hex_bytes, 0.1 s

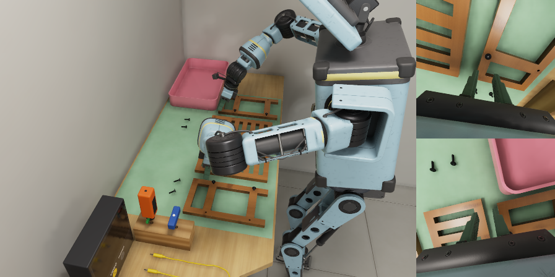R 66 921 1365, -31 95 8, 22 -1 98, 30. L -3 920 902, -17 99 -2, -12 -4 -99, 30. Base. Camera 992, 0 64 77, 100 0 0

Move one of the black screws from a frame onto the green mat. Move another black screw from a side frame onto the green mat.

73F8967DE8036FF7F4BA985C80581982789284CBAA800800800
